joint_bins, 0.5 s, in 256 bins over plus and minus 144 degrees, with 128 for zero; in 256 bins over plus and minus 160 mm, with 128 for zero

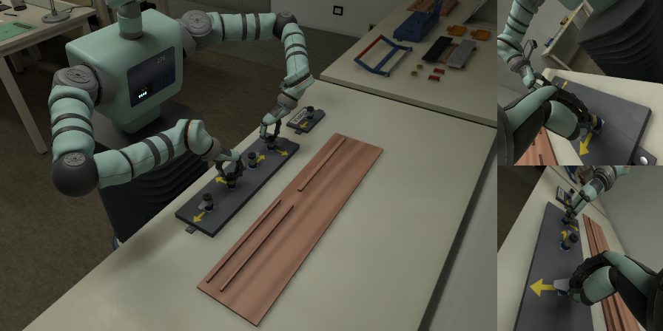R joints 80 58 -77 125 72 -60 57, 435 -52 52, -2 -1 -100, 59 81 -2, 18, tips 12 24 104, 20 55 105, 5 55 105. L joints 73 69 -69 108 137 -71 -48, 435 162 52, 0 0 -100, 35 94 0, 18, tips 13 -25 104, 20 -54 105, 5 -56 105. Torso joints 180. Base. Camera 991 -681 795, -47 60 -65, 81 58 -5

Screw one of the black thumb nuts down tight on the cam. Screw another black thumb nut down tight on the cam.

133 114 124 129 138 79 204 12 128 125 128 128 129 128 128 129 128 136 115 123 115 144 91 106 11 128 132 129 128 125 129 128 127 128 129 128 128 128
